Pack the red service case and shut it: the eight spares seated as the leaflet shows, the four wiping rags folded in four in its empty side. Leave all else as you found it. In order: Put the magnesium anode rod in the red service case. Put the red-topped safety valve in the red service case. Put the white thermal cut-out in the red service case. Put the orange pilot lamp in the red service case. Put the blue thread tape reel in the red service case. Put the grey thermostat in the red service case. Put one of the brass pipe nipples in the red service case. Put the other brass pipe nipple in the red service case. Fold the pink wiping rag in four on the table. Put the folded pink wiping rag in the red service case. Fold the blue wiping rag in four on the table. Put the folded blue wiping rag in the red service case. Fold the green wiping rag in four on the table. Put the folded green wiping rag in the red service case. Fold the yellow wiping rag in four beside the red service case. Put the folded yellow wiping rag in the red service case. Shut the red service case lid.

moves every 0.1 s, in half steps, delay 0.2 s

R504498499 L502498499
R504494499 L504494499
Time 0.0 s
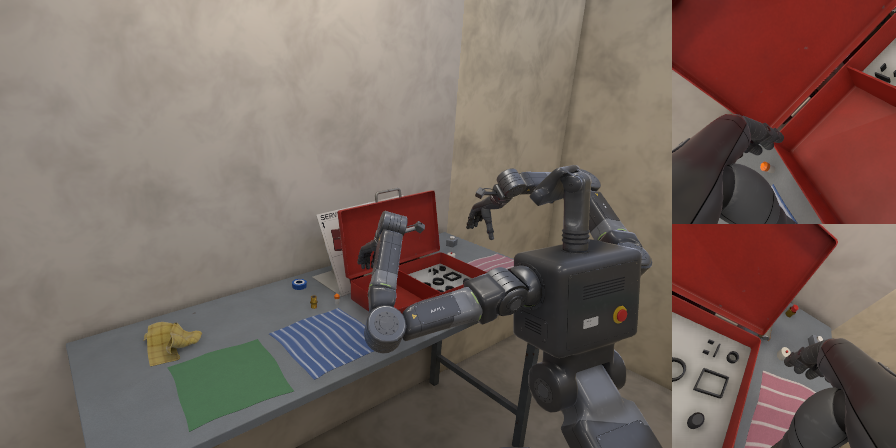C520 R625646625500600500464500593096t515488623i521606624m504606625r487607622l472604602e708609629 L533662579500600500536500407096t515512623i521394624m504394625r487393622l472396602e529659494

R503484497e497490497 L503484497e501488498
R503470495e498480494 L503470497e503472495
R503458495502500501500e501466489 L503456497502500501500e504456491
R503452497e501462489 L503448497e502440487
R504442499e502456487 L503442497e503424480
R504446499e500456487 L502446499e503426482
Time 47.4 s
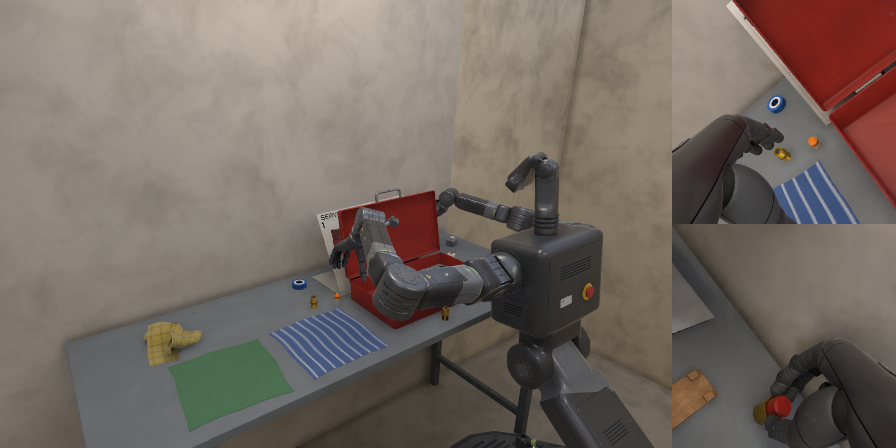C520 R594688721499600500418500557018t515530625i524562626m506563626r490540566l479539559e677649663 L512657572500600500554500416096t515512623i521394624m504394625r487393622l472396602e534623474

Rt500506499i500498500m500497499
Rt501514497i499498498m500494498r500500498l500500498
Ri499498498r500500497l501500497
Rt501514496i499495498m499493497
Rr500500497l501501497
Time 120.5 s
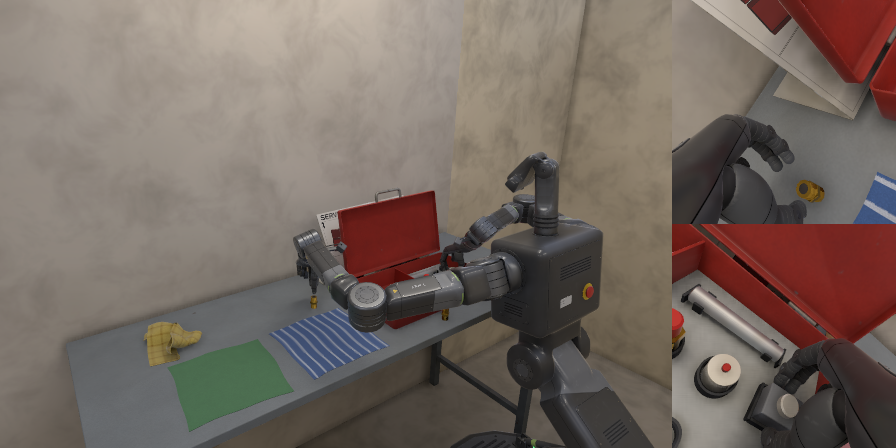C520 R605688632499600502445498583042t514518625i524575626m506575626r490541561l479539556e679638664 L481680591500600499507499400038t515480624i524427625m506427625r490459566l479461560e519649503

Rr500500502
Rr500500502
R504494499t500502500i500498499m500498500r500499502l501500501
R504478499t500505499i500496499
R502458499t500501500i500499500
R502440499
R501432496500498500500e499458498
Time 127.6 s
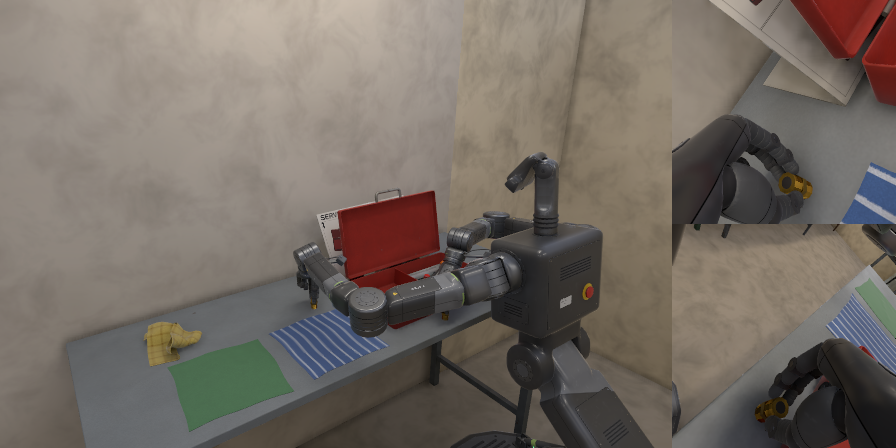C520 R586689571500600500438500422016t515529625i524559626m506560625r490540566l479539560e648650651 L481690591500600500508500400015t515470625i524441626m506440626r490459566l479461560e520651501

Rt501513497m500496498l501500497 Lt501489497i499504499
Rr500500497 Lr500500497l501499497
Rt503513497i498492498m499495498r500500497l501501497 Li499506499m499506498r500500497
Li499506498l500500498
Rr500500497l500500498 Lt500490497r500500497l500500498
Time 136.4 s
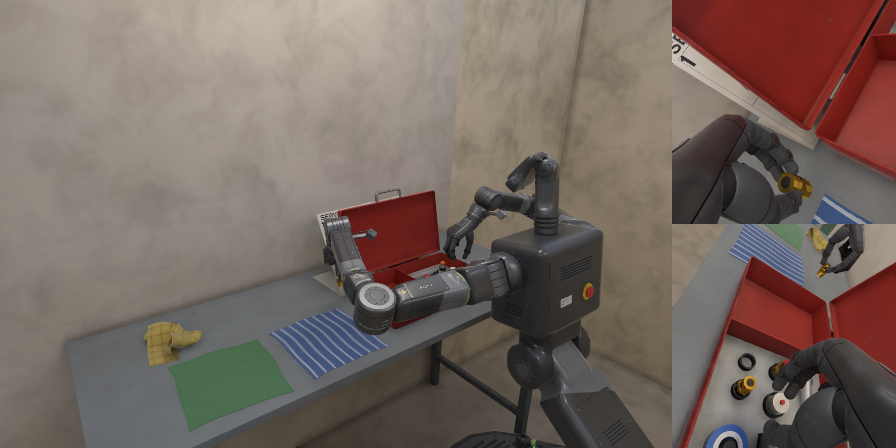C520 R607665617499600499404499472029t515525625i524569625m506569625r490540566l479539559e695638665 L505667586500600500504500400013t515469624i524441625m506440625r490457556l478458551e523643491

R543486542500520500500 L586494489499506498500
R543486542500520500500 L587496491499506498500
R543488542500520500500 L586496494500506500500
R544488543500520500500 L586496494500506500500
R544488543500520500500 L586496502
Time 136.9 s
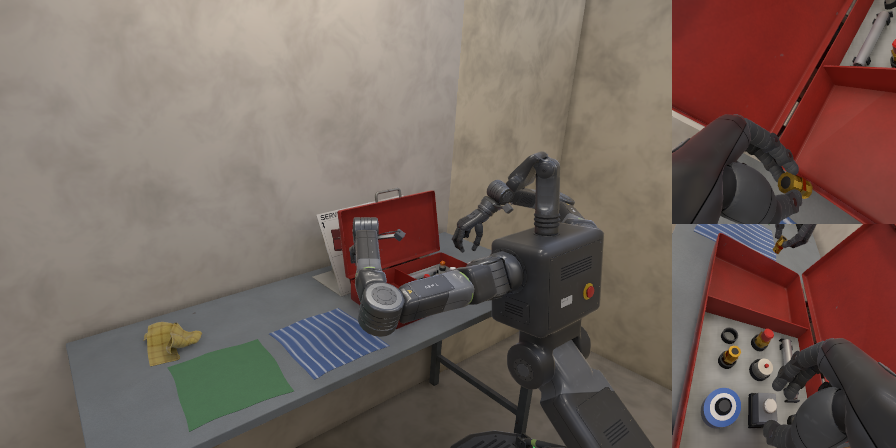C520 R616662626499600500401499489029t515525625i524569625m506569625r490540566l479539559e709636663 L524666584500600500501500400013t515469624i524441625m506440625r490457556l478458551e526640485

R546486543499520498500 L586498510
R546488543499520498500 L583498522
R542488544500518500500 L581498528502500499500e473522564
R542488544502518499500e548494478 L580498531
R544488543502520499500 L582500530
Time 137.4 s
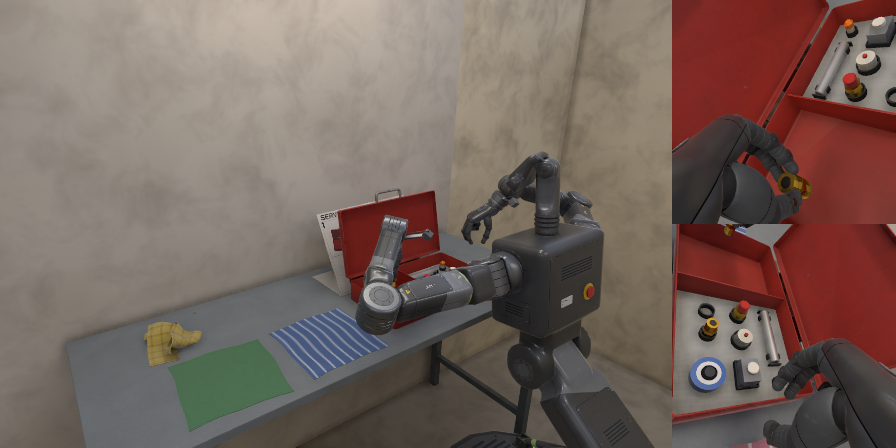C520 R628659638500600499400500508029t515525625i524569625m506569625r490540566l479539559e723636659 L547666585500600500498500400013t515469624i524441625m506440625r490457556l478458551e523642490

R543486542500520500500 L580500531
R543488542500520500500 L580500531502502499500
R541488542500520500500 L569498528
R539488541500518500500 L542498515
R526492526500512500500
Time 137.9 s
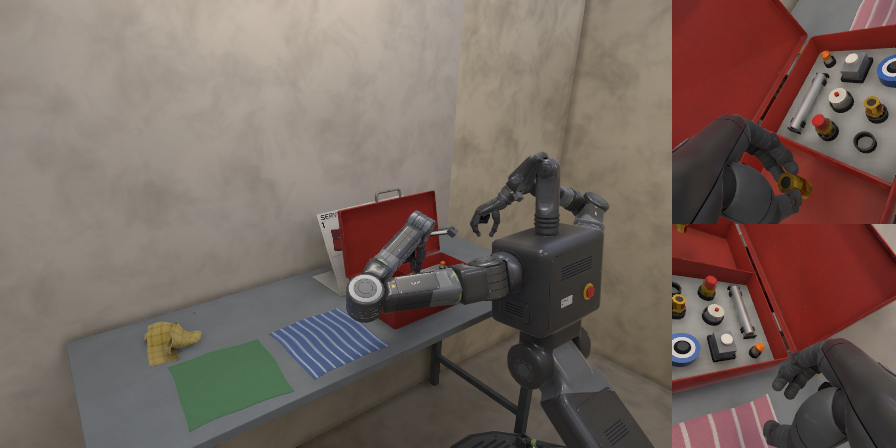C520 R637656648499600500403499523029t515525625i524569625m506569625r490540566l479539559e735635653 L565667592500600501498501400013t515469624i524441625m506440625r490457556l478458551e517647512

L501498498
hold
hold
hold
L500498500
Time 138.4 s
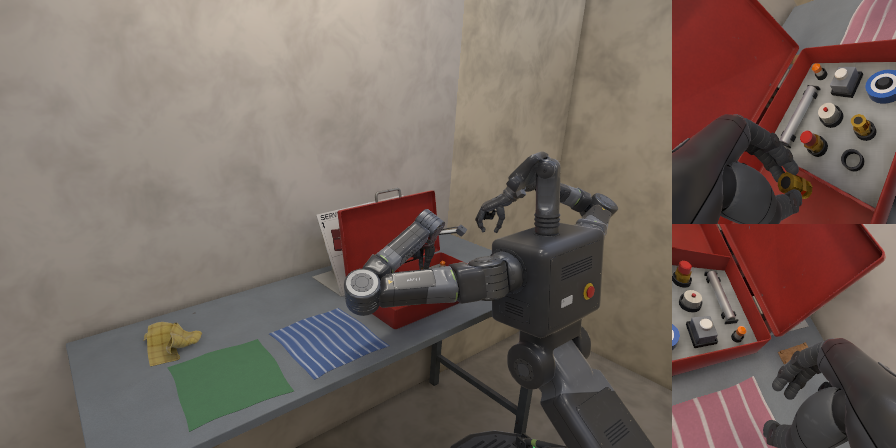C520 R644655654499600500406499533029t515525625i524569625m506569625r490540566l479539559e739636650 L572667595500600502497502400013t515469624i524441625m506440625r490457556l478458551e517648520

hold
R499496498 L498500499
hold
Lt502486496m500508496
R499498498
hold
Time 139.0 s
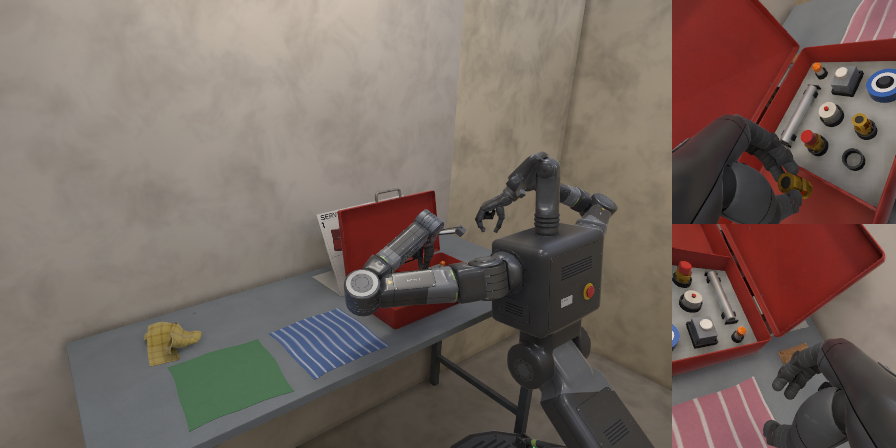C520 R643654654499600500405499533029t515525625i524569625m506569625r490540566l479539559e739636650 L572667595500600502497502400013t515469624i524441625m506440625r490457556l478458551e517648520

hold
L511498503500506500500
L523500508500512500500
L537500514498520501500
L545502518498524501500
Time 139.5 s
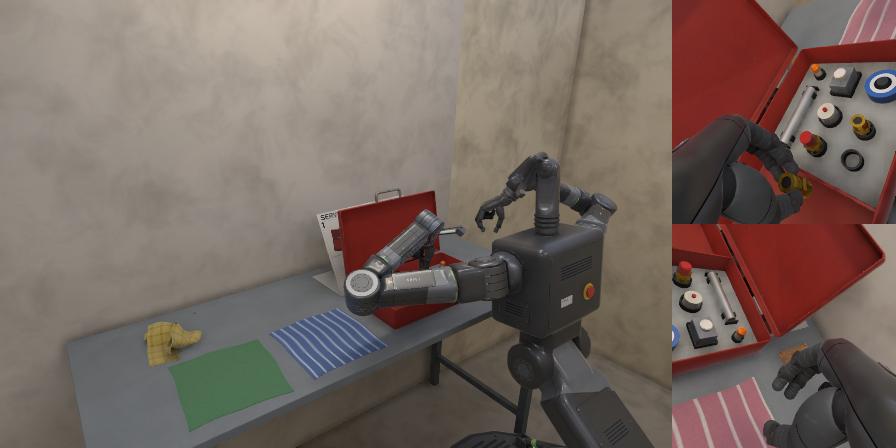C520 R643654654499600500405499533029t515525625i524569625m506569625r490540566l479539559e739636650 L573667595500600502494502400013t516469624i524441625m507441624r490457556l478458551e517648520

L547504518498526499500
L544510516498524499500
L539518512500516500500
L532528509500508500500
L524538505
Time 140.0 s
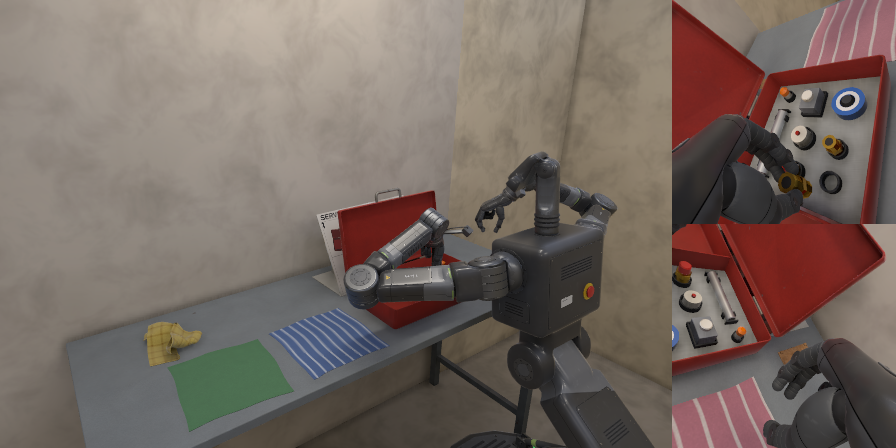C520 R643654654499600500405499533029t515525625i524569625m506569625r490540566l479539559e739636650 L583668599500600500477500403013t516469624i524441625m507441624r490457556l478458551e518650533

L515542502
L506536498
L501526498
L499512498
hold
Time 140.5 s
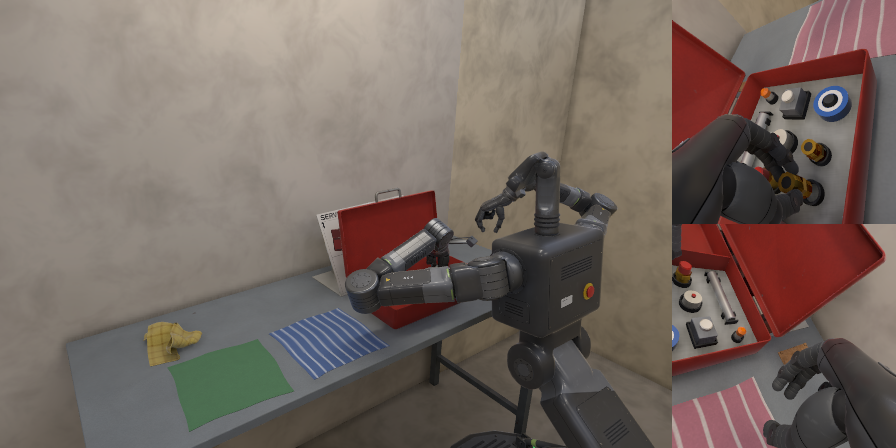C520 R643654654499600500405499533029t515525625i524569625m506569625r490540566l479539559e739636650 L588678601500600499473500404013t516469624i524441625m507441624r490457556l478458551e519656537

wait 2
L499500498
L499502498
L499506498501502502500
L500506500499502502500t500486496m499507497
L500508500
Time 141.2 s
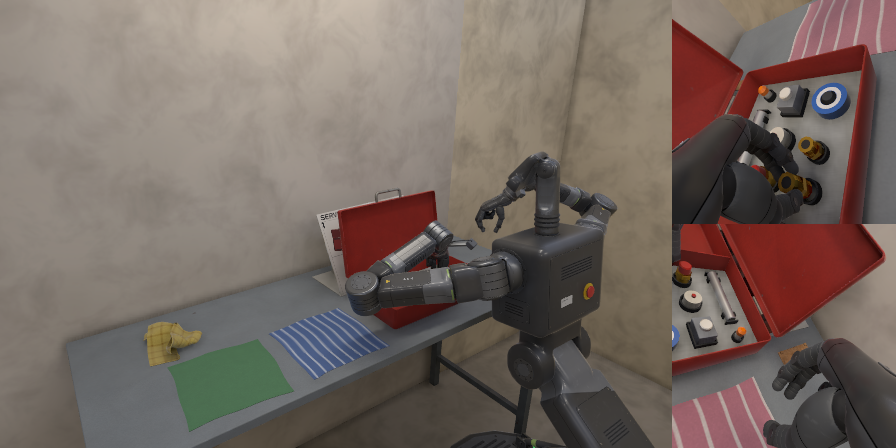C520 R643654654499600500405499533029t515525625i524569625m506569625r490540566l479539559e739636650 L588680601500600500473500404013t516469624i524441625m507441624r490457556l478458551e519657536

L500506500
L499508498
L499506498
L499508498
L501506498
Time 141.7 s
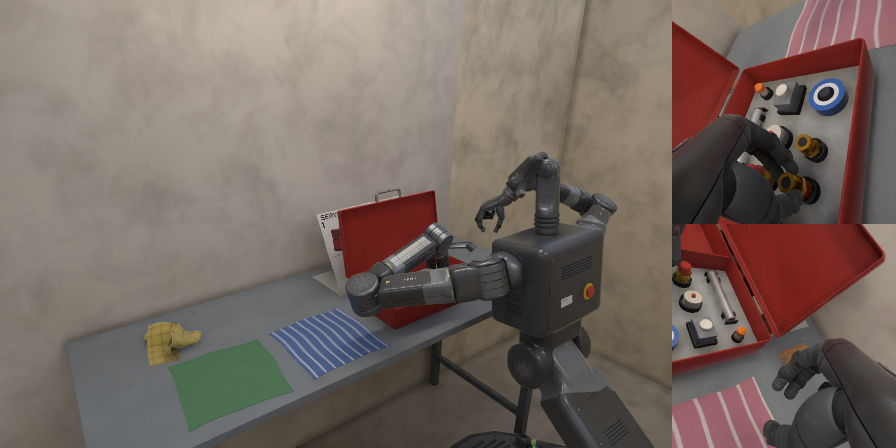C520 R643654654499600500405499533029t515525625i524569625m506569625r490540566l479539559e739636650 L588682601499600499472499404013t515469624i524441625m506441624r490457556l478458551e519658536

L501508498
L499506498
L499506498
hold
hold
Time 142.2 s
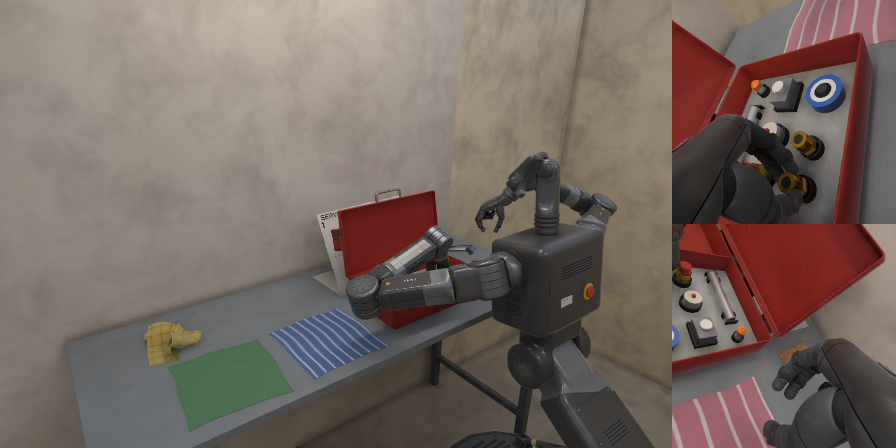C520 R643654654499600500405499533029t515525625i524569625m506569625r490540566l479539559e739636650 L588684601499600499472499404013t515469624i524441625m506441624r490457556l478458551e520660535

hold
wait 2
L499500498
hold
hold
Lt499493498i500503499m500503499
